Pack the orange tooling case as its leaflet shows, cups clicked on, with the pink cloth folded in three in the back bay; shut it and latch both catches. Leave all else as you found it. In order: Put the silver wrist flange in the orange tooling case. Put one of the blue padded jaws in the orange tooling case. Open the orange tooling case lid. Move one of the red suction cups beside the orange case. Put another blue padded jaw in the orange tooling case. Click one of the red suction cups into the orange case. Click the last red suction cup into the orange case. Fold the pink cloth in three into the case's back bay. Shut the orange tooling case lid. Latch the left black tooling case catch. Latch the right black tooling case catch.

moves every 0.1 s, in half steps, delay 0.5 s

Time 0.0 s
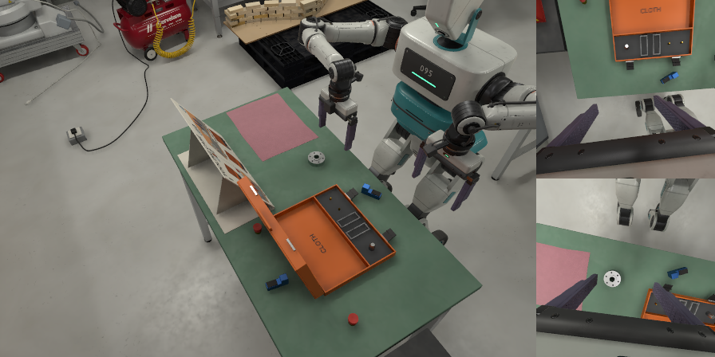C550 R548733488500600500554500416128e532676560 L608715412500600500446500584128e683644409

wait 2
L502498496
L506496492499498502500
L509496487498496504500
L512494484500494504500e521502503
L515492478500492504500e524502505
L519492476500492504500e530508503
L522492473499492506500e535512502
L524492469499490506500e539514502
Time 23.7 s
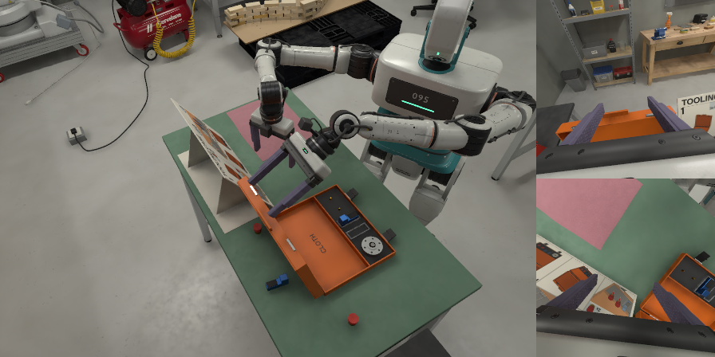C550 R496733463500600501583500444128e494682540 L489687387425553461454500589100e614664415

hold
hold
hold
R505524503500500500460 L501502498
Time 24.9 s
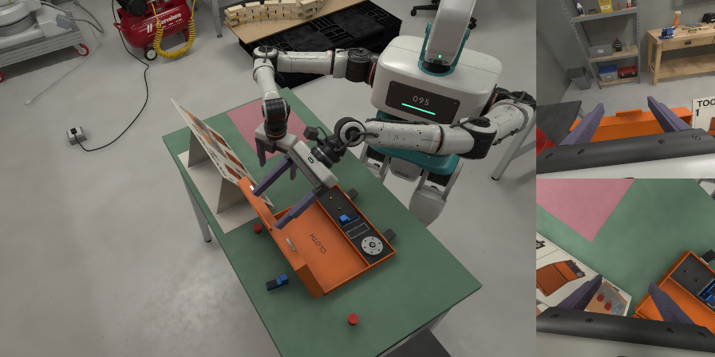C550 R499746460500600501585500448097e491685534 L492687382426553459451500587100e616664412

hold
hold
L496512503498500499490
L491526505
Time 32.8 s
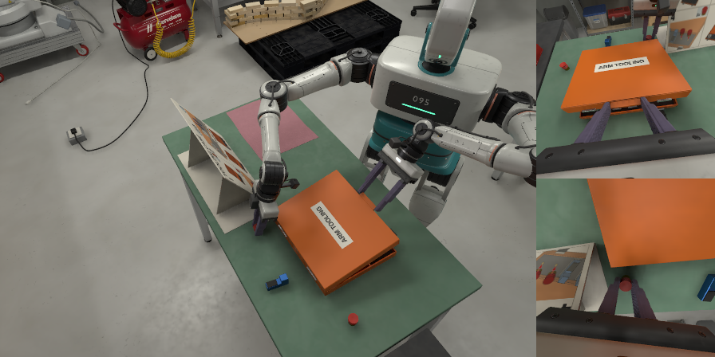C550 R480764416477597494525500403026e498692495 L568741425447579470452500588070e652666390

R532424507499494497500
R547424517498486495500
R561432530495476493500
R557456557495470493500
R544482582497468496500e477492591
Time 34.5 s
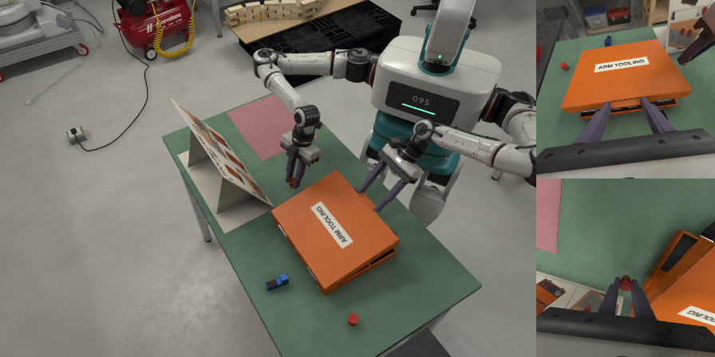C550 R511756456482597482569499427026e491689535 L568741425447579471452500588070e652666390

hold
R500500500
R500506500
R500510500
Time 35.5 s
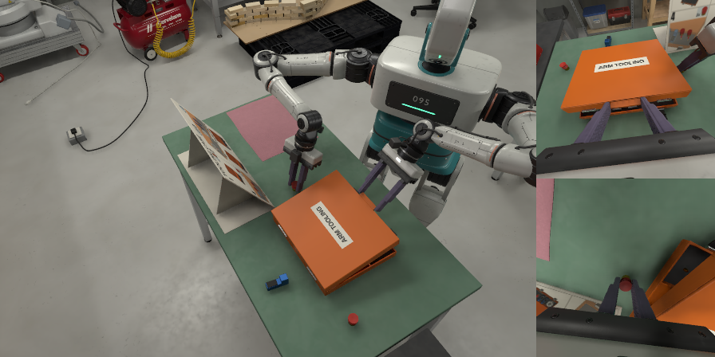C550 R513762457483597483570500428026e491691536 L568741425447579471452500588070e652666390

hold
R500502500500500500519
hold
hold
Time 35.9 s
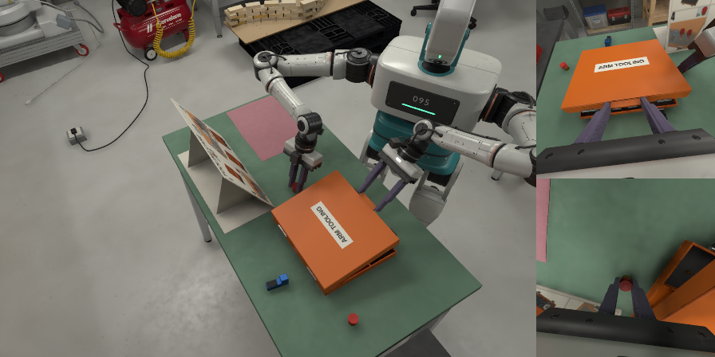C550 R513764457483597483570500428026e491692536 L568741425447579471452500588070e652666390

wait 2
R500498500
R500486500
R500464500
R495442497e498476499
R487426491498502504500e501472494
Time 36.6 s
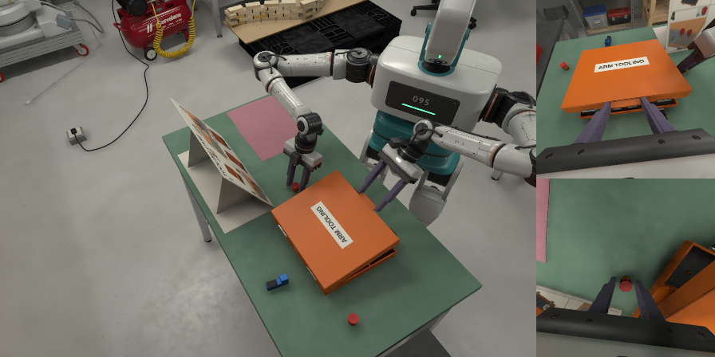C550 R513764457483597483570500428045e491692536 L568741425447579471452500588070e652666390

R475422474498508508500e497472479
R461430447496516513500
R463450421495520515500
R482474402493518514500
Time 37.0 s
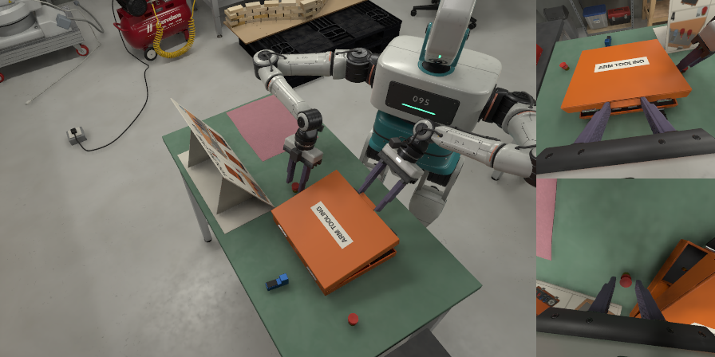C550 R513759457483597483570500428045e491691536 L568741425447579471452500588070e652666390

R498492392494516513500
R508502393495514511500
R516508392493512510500
R517512393491512509500
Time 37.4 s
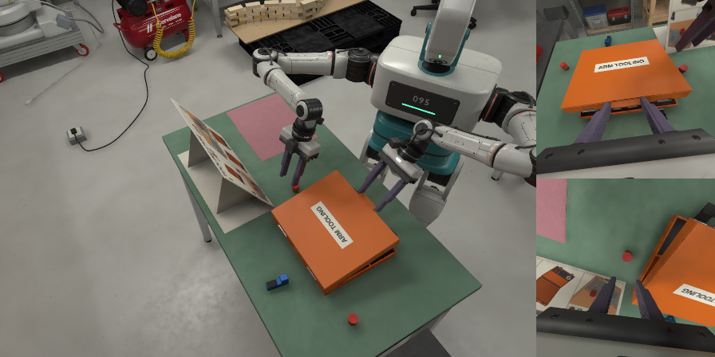C550 R507744450476595482565502424045e491685530 L568741425447579471452500588070e652666390

R518514391491512509500
R516514390491512509500
R512514390491512509500
R508516390491512509500
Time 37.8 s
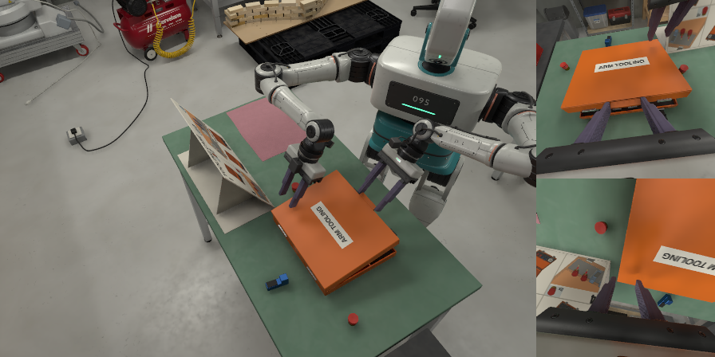C550 R506741425464592482553505415045e494683506 L568741425447579470452500588070e651666390

R500520395491510509500
R491528400491510509500
R483534418491508509500
R479536447
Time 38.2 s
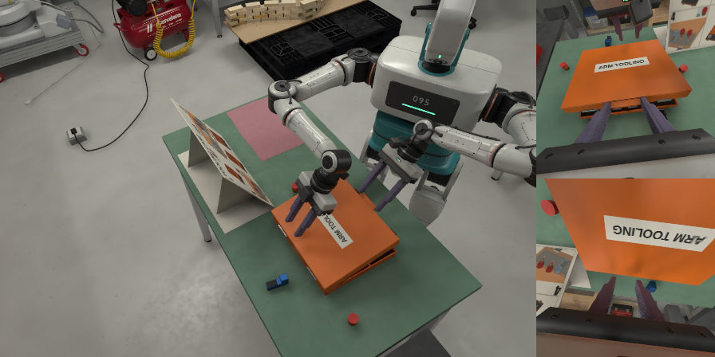C550 R509744400456588482544503410045e504684483 L568741425447579470452500588070e652666390

R482528473496500503500
hold
hold
R497502501
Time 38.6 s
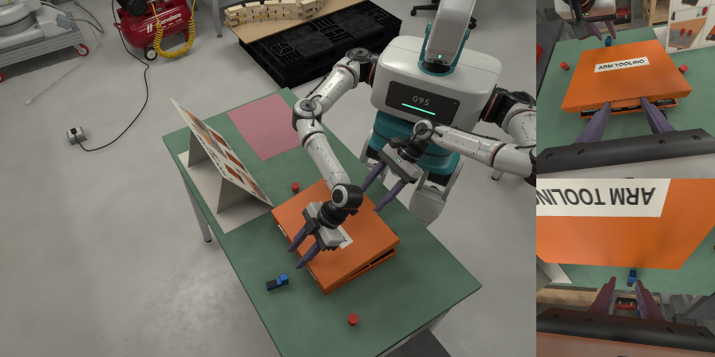C550 R509749378450585483535501406045e522687464 L568741425447579470452500588070e652666390

hold
hold
hold
R487516496499500502500
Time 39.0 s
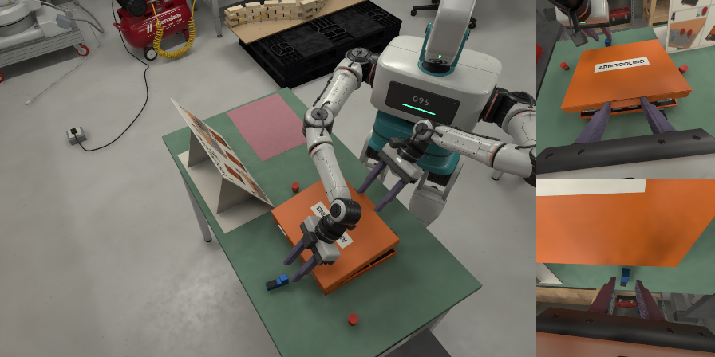C550 R506753373448583482534500406045e530691459 L568741425447579470452500588070e652666390

R475532492
R471538490
R473534491498502499460
R481528493498502499460
R489518495499500502460
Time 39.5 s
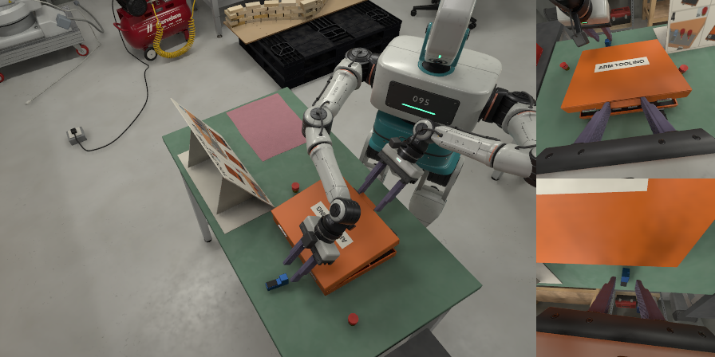C550 R506753373448583481534500406045e529691459 L568741425447579470452500588070e652666390

hold
R498502499
R500500500500500500474
hold
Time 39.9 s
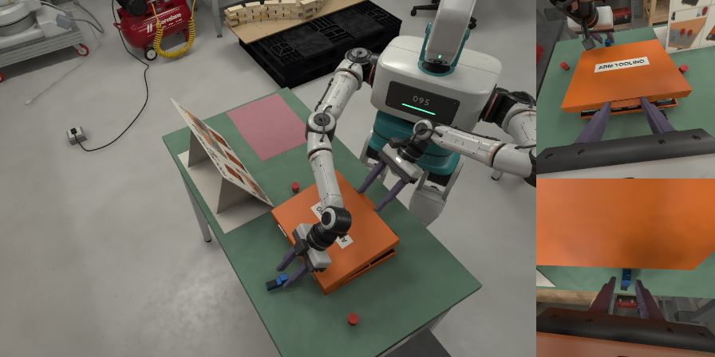C550 R500761371447583481533500406045e532695458 L568741425447579470452500588070e651666390

hold
R500500500
hold
hold
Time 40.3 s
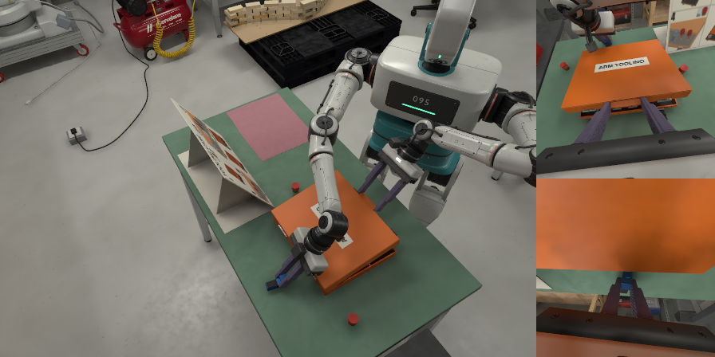C550 R498763370447582481533500406020e534697457 L568741425447579470452500588070e652666390

R513480504
R523460512498502499500
R522442529490518493500
R515436547481536484500
R499442564474554476500
R485454575470568470500
R479462579469576469500
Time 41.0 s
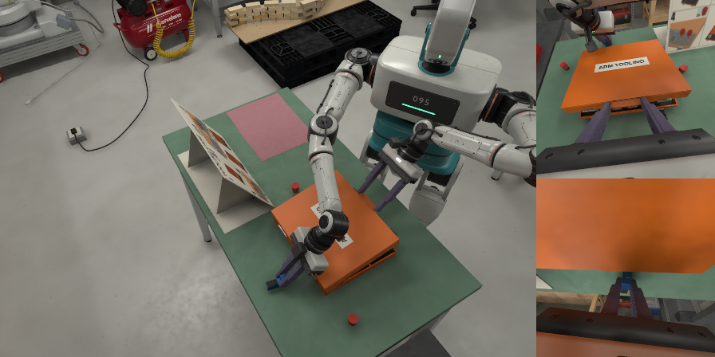C550 R500762371447582481533500406020e533696458 L568741425447579470452500588070e651666390

R479468583470578470500
R480472586473580469500
R483474588475582470500
R486478591478584471500
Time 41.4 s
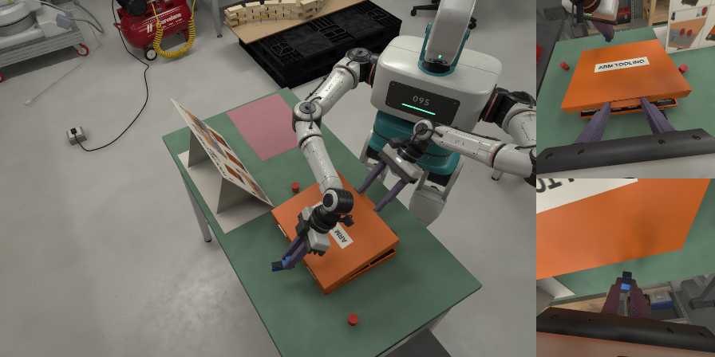C550 R503749380451585482508484402020e520689466 L568741425447579470452500588070e652666390

R490480593482584473500
R492484597484584474500
R496492598487584476500e466500577
R498502599490586475500e472498580
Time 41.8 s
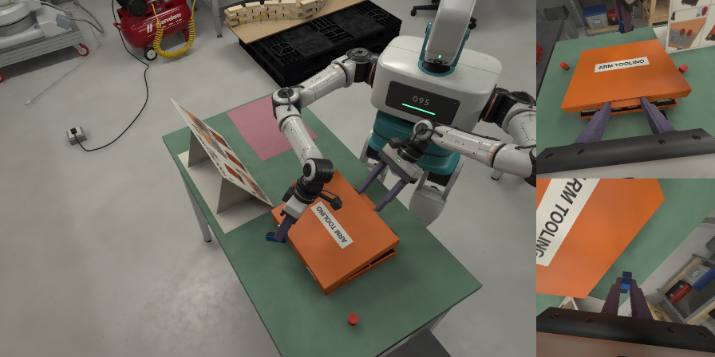C550 R499742396461591485455467417020e506688480 L568741425447579470452500588070e652666390

R498508599492588476500e476506584 L498494499
R496518598494588477500 L492472494499500502500
R495526596497588479500 L483448489497500505500
R492532592500584482500 L470428483494498508500
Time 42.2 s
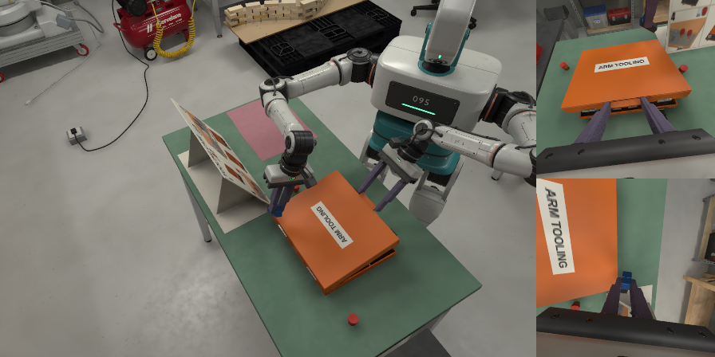C550 R497737416473596490410471467020e497689496 L568741425447579470452500588070e652666390

R492534583501576485500 L461418479494498508500
R496528563502558487500 L452416472495498511500e506464514
R496518540503540490500 L446420469495498511500
R497508519503520495500 L441426466495498511500
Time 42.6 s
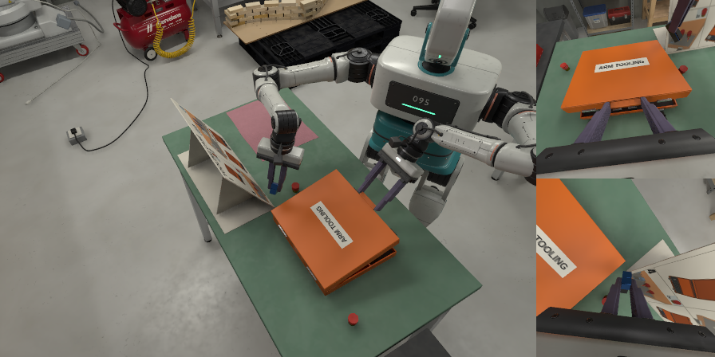C550 R496738440487599495409490539020e492691515 L568739424447579471452500588070e652665390

R499504506 L435430464495498511500
L431438459495498511500
L428444460494500508500
L425452458496500509500e467494513
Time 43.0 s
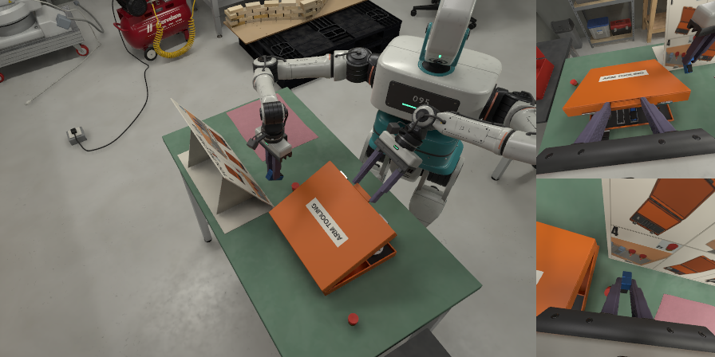C550 R495745458498600499443500582020e491693532 L560722420443575468452500588070e654658393

L422460455495500511500e464496514
L420468454495500511500
L418476453496500509500
L417484452496498509500
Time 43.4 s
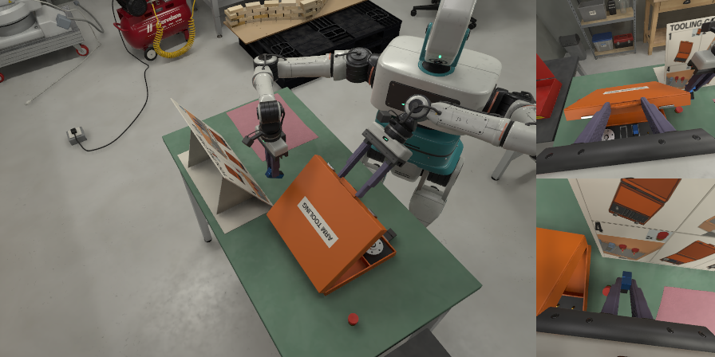C550 R495746461500600500451500587020e491693534 L546706413438570465451501587070e651654395

L417492452496498509500
L417500452496500509500e445522522
L417506452496498509500
L429510458496498509500
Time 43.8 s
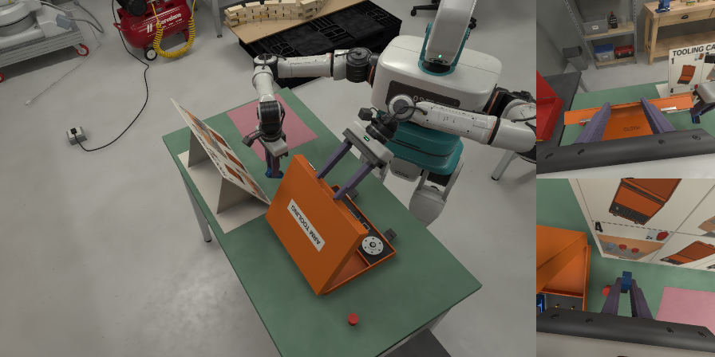C550 R495746461500600500451500587020e491693534 L529696403434565463452500588070e643654398

L444512468496500507500
L454514475497500505500
L461514479498500504500
L472512484498500504500
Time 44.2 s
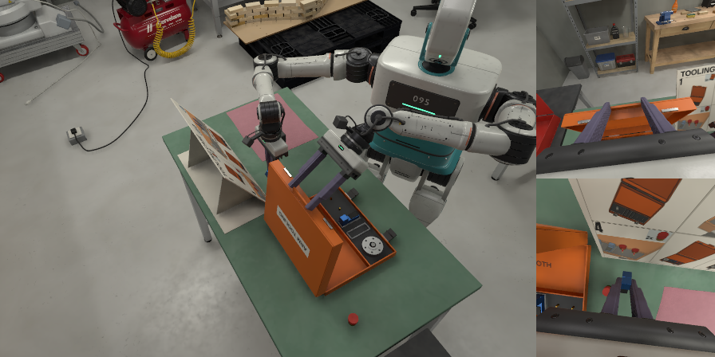C550 R495746461500600500451500587020e491693534 L510693393430560461452500588070e631658403

L483510489
L487508491
L487508491
hold
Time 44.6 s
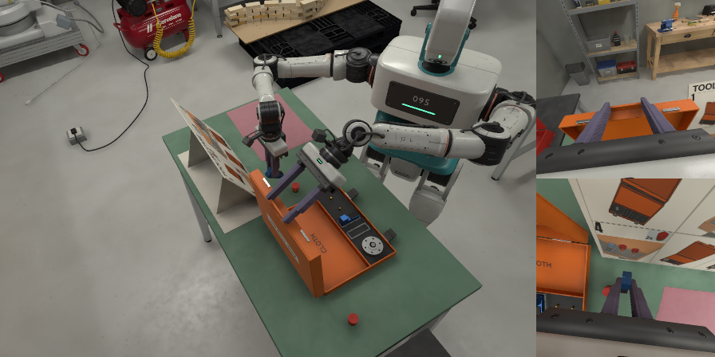C550 R495746461500600500451500587020e491693534 L497694386427555459451500587070e621664407

L498504499499498502500
hold
hold
L500504500500500500518
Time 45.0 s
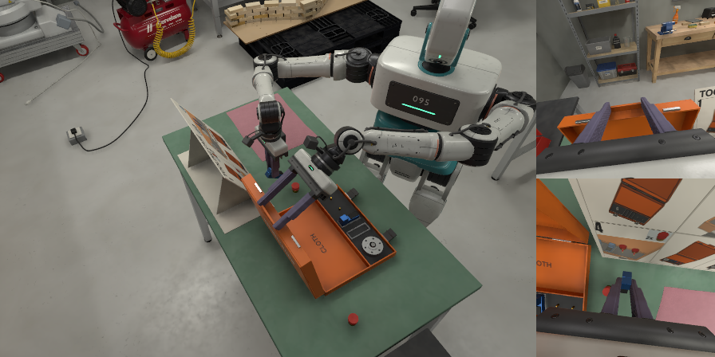C550 R495746461500600500451500587020e491693534 L492696383426554459452500588070e617667410

hold
hold
hold
R504498497 L502494501
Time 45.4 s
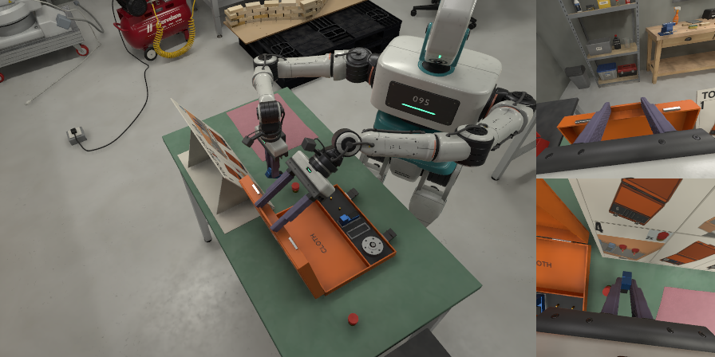C550 R495746461500600500451500587020e491693534 L491696382426553459452500587070e616668411

R521498484500500496500 L504474502
R543496468503500490500 L508454502498500499464
R566494452505500485500 L518442495e513466502
R584492439505500480500 L533436483e528462489
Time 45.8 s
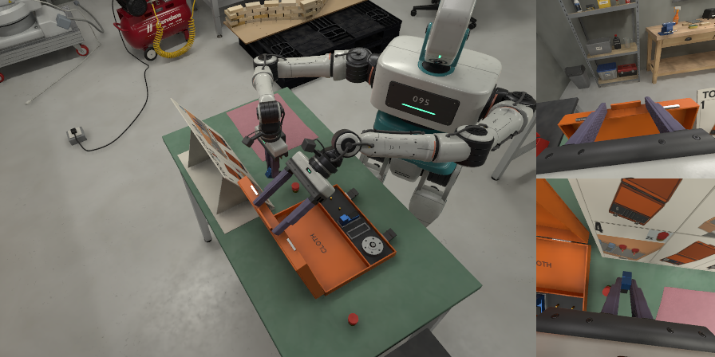C550 R495746461500600500451500587020e491693534 L491697382426553459452500587088e616668411

R593494434507500477500 L556438468e548466470
R595496435511498474500 L570444457e564474460
R595500438515498474500e522498406 L562456461e554482467
R594504437518498473500e529490405 L543470472e537488478
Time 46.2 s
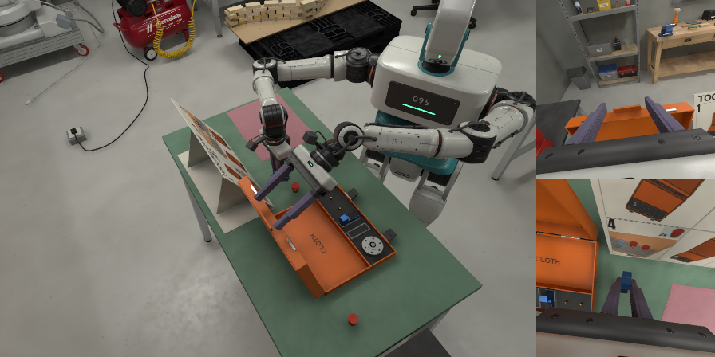C550 R499746457504600501451501587020e491694530 L492691383426553459452501588088e616666411

R590506435517498475500 L521486486e518494491
R588508434513500478500 L506496496
R586508433512500481500
R584508430510502485500
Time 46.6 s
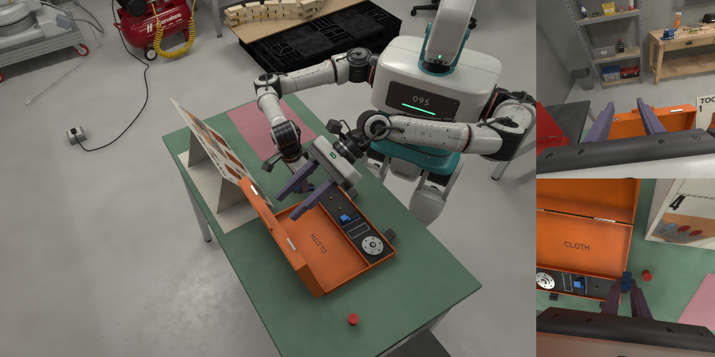C550 R522745441524597509450504587020e493696510 L505677375426553458451501587052e626659406

R577520429508502488500
R566532434506502492500
R545540455
R520540477
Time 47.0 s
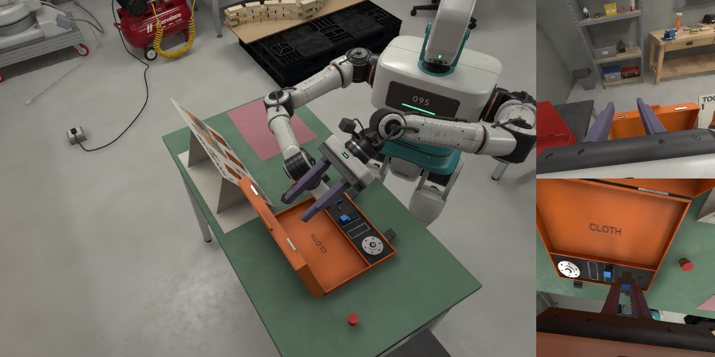C550 R542746426541589522450502587020e502696488 L509674372426553458452501587052e632657403

R504526491
hold
R500502500500500500500
R499500502
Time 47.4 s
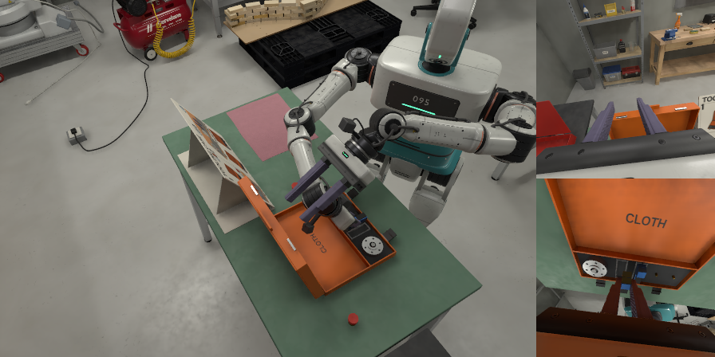C550 R558751412549583528451500587020e517699469 L509674372426553458451501587052e632657403

hold
hold
hold
R498502499
R496506498501500498500
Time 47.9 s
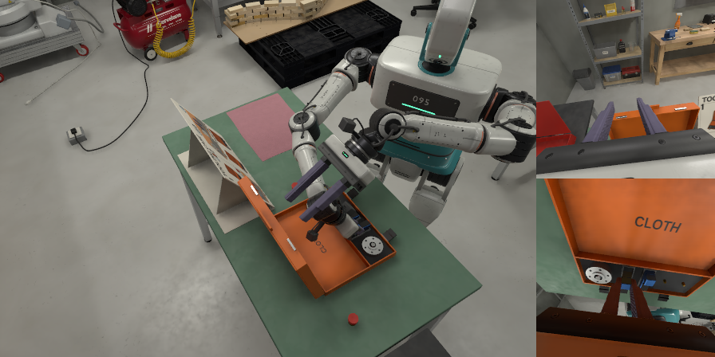C550 R560756410548583527451500587020e521701467 L509674372426553458452501587052e632657403

R496510500
R497510501
R497510501
R500508500
R500508500
R500510500
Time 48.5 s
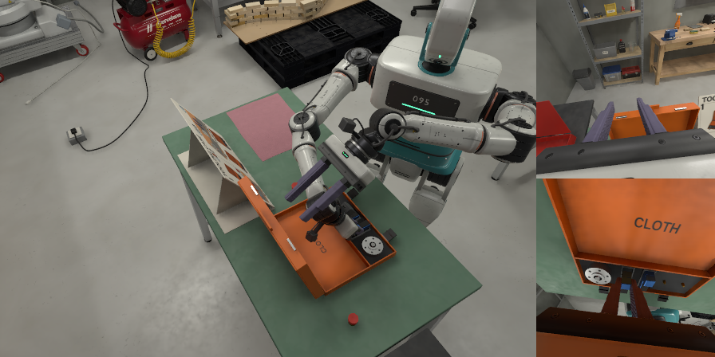C550 R559756410549583527451500587020e521701466 L509674372426553458452501587052e632657403

R500508500
hold
hold
R500500500500500500500
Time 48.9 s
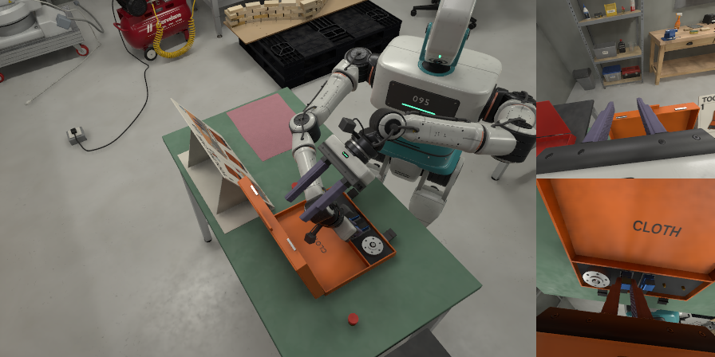C550 R559759410549583527451500587020e521702467 L509674372426553458452501587052e632657403

hold
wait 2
R500500500500500500511
hold
hold
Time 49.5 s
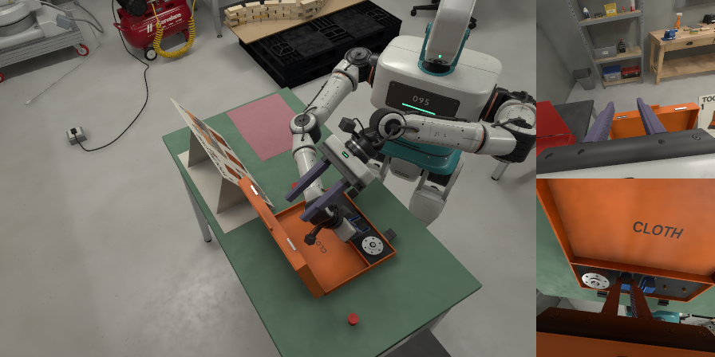C550 R559760410549582528451500587020e521703466 L509674372426553458452501587052e632657403

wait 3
R500492500 L504504496503500499500
R500472500 L518516482504498497500
R491452505497498501522 L536528464504498496500
R472446520490492506500 L553544448508496493500
R447456539482484513500 L563556440510494489500
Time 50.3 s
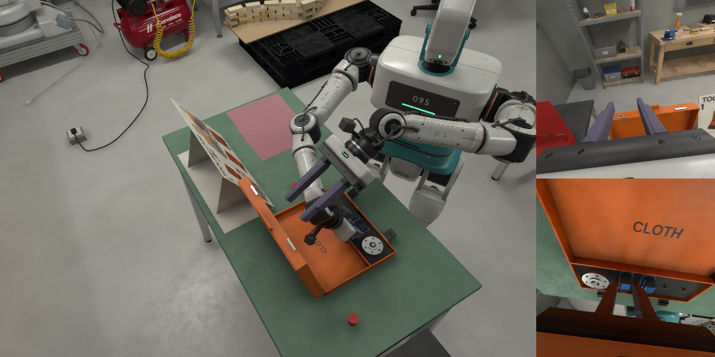C550 R559760410550582528451500587031e521703466 L509674372426553458452501587052e632657403

R423482556474476521500 L566564439511494487500e540520473
R407506566472472524500 L567568442512494486500
R404516568473468527500 L565576450512494486500
R406518569475466528500 L562586459511494483500
